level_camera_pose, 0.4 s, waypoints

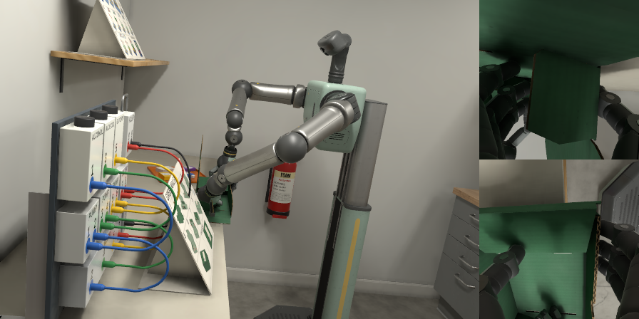R -12 538 1898, -11 99 10, 99 11 8, 77, tips 0 -48 145, 23 47 147, 0 46 146, -23 47 147. L -78 567 1732, -22 55 81, -96 2 -27, 63, tips 0 43 145, 23 -49 145, 0 -37 146, -23 -37 147. Base. Camera 1451, 3 21 98, 99 -13 0
R497635724489599510599511508077t500500500i500500500m500500500r500500500 L481642683478555581404502473063t500500500i500500500m500500500r500500500 B500500500

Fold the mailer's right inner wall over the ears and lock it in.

R497636726491599512599508508074t500501500i500499500m500498500 L481644683477556580404499473064t500500499i500510501m500499500r500498500
